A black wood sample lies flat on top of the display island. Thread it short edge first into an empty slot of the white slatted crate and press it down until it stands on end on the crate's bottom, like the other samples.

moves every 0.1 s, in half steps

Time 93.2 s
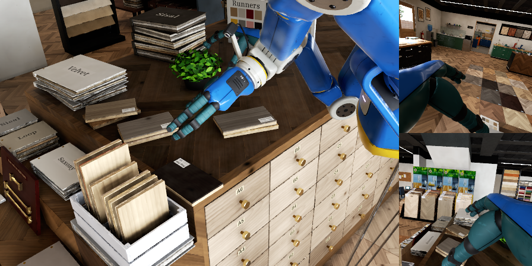C531 R503609522425565491453457577096t515488623i521606624m504606625e597655532 L484597415420559510521512597096t515512623i521394624m504394625e538525372

R503498500 L503498500
Rt500499499i500502499
Rt500492497i500509496m500505498
Rt499485492i500517490m500512493
Rt501480487i500522484m500520486
Rt500484488i500517488m500514489
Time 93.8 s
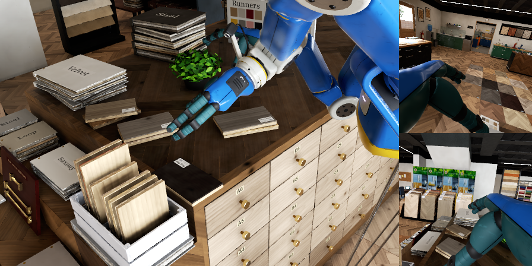C531 R503609522425565491453457577096t515473616i521621617m504618618e597655532 L484597415420559510521512597096t515512623i521394624m504394625e538525371

Rt499491492i500510490m500511491
Rt500496495i500504495m500506495
hold
hold
B500500504
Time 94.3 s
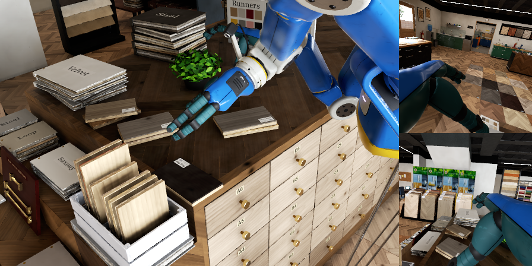C531 R503609522425565491453457577096t515464607i521630607m504630609e597655532 L484597415420559510521512597096t515512623i521394624m504394625e538525371

B499500515
L503496500 B498500529
B497501543
B496501556
B496501566
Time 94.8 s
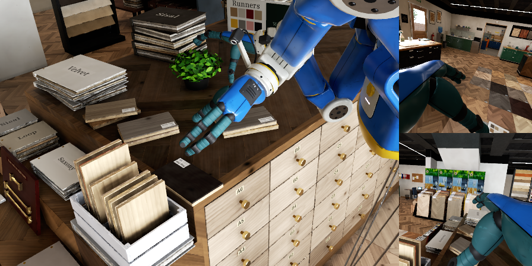C531 R496610508427565482444457571096t516464606i521630607m504630608e588655528 L491596399419559500509512599096t515512623i521394624m504394625e549525362

B496501572
B495501574
B495501575
B495501572
R504496504 B496501566
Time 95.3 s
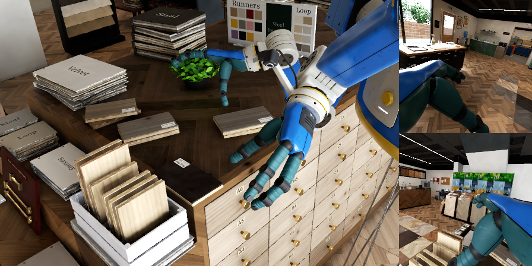C531 R488609471434566463427457554096t516464606i521630607m504630608e571655516 L512597365422559479482512598096t515512623i521394624m504394625e578525345

B496501555
B497501543
B498500529
B499500515
hold
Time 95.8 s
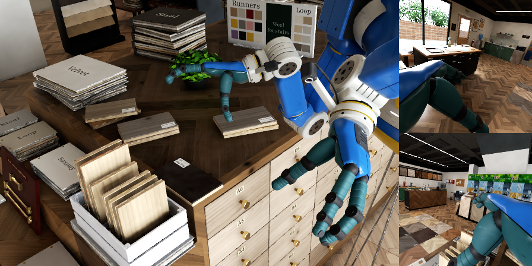C531 R488609452440566455421457543096t516464606i521630607m504630608e564655509 L526597350426559468469512594096t515512623i521394624m504394625e594525340

hold
hold
hold
hold
R494512520501496499500t500503503i500496503m500496503
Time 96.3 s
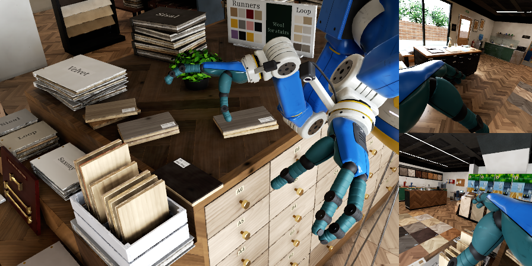C531 R488609453440565454421457543096t516464606i521630607m504630608e564655509 L526597351426559468469512594096t515512623i521394624m504394625e594525340

R482530539503490497500t500505505i500495505m500495505
R472550563506484494500i500495504m500495504
R466560574506480494500t500504503i500496503m500496503
R463568583507476493500t500501500i500498501m500499500
R461572584507476493500t500505502i500495503m500497501e540466614
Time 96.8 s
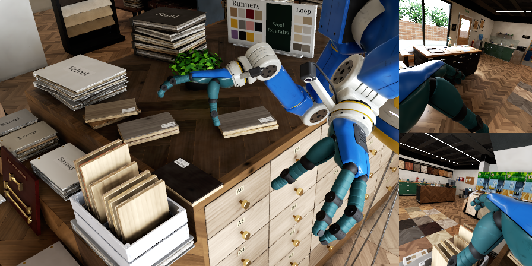C531 R481622466449570450414459529096t516469611i521623612m504624614e573653528 L526597351426559468469512594096t515512623i521394624m504394625e594525340

R461572581507474493500t500501501i500501500m501500500e532454611
R462572578507474493500t500503502i500498501m500498501
R462570578507472490500t500508505i500494503m500496502
R463572577509470489500t499499500i500500501m500501500
R464572576510468490500t499500500i500498501m500500501
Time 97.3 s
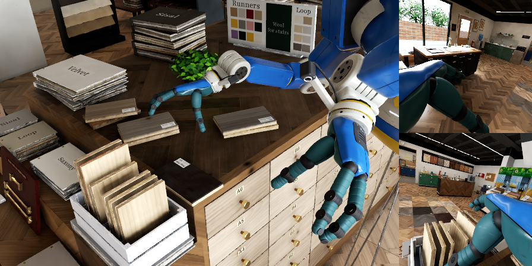C531 R472640485467577446407464505096t516476616i521619615m504621615e577639553 L526596351426559468469512594096t515512623i521394624m504394625e594525340

R464574573510468490500t500495497i500504498m500502499
R465574570509466489500
R465572567510466487500e447430531
R467568564512466489500m500501500e449472499
R472564552512464489500
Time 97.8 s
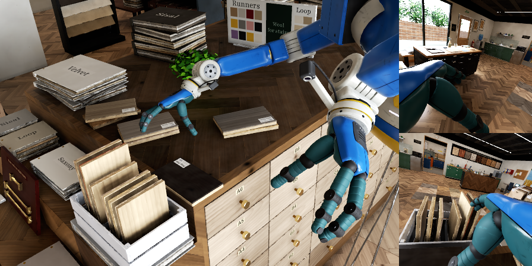C531 R464659503490584447406474476096t515471612i521623613m504623614e567621565 L526596352426559468469512594096t515512623i521394624m504394625e594525340

R478558541512464489500
R484554532512462489500
R488550525512462489500
R490546518513464490500
R494540511513464490500
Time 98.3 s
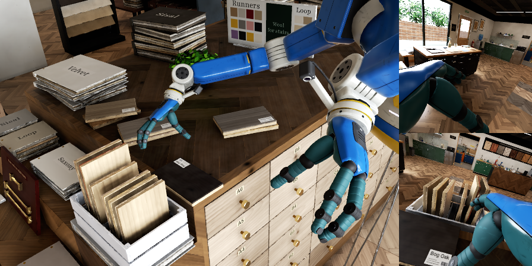C531 R460674511514588455417486446096t515471612i521623613m504624614e553623555 L526596351426559468469512594096t515512623i521394624m504394625e594524340

R496534507513466490500
R500526500510470490500
R502518496509476492500
R504508496
hold
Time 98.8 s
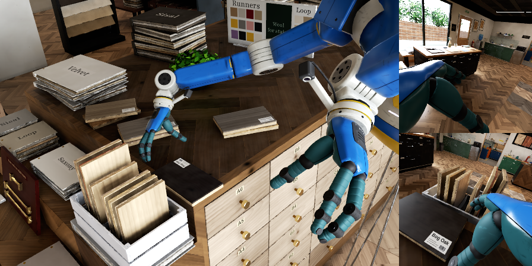C531 R459680512528590466430495429096t515471612i521623613m504624614e540621546 L526596351426559468469512594096t515512623i521394624m504394625e594524340

hold
hold
hold
hold
hold
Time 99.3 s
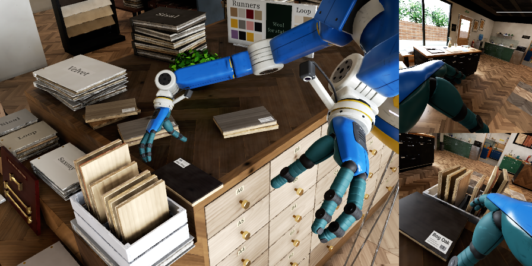C531 R460680512529590467430496428096t515471612i521623613m504624614e540621546 L526596351426559468469512594096t515512623i521394624m504394625e594524340

R503494497
R503494497
hold
hold
R503514489500498500500
R503534480
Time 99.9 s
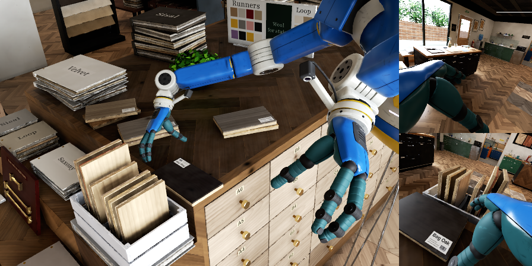C531 R460681512529590467431496428096t515471612i521623613m504624614e540622546 L526596351426559468469512594096t515512623i521394624m504394625e594524340

R503550475501498499500
R505550476
R506542480
R506530486501500501500
R504514493
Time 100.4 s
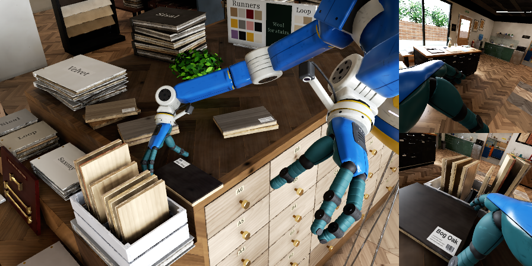C531 R460692507530590468431497427096t515471612i521623613m504624614e538625539 L526597351426559468469512594096t515512623i521394624m504394625e594524340

hold
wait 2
R503496500
hold
R504494502
hold
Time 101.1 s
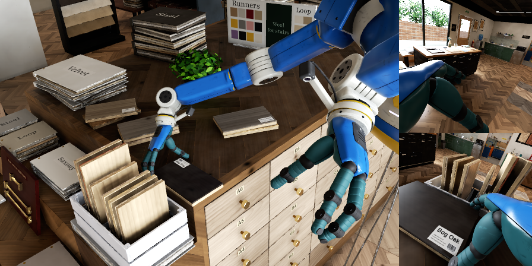C531 R460693507529590468431497428096t515471612i521623613m504624614e538626539 L526596351426559468469512594096t515512623i521394624m504394625e594524340

hold
hold
R500498497t500503502i500493505m500494505
R499500496t500509506i500487508m500488508
Rt500510506i500487508m500487508
Rt500508505i500493504m500487506
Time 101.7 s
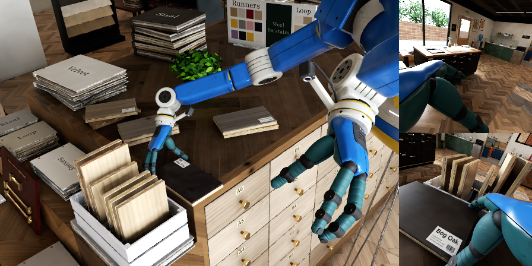C531 R460693507529590468431496428096t516475616i521615619m504615620e538626539 L526596351426559468469512594096t515512623i521394624m504394625e594524340

R504500499t499499500i500498500m500499500
Rt499505502i500492503m500497500
R506502500500500497500t499517505i500484504m500493500
R506500500t500527508i499480505m500490501
R506500500t499525507m500490501
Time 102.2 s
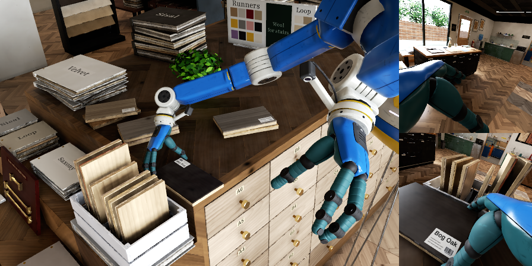C531 R460693506530590468431497428096t517478618i521611621m504611622e537625538 L526596351426559468469512594096t515512623i521394624m504394625e594524340

Rt499528507i499478506m500486503
R506498503m500487503
hold
R506498503
R504498502
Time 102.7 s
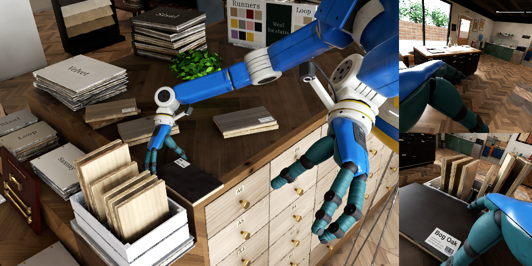C531 R460692506530590468431497428096t517481619i521612621m504611623e537625539 L526597351426559468469512594096t515512623i521394624m504394625e594524340

hold
hold
Rt498525505i499475506m501486502
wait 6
R504498499t497523505i499474506
Re505516487
Re508526479
Re505528470
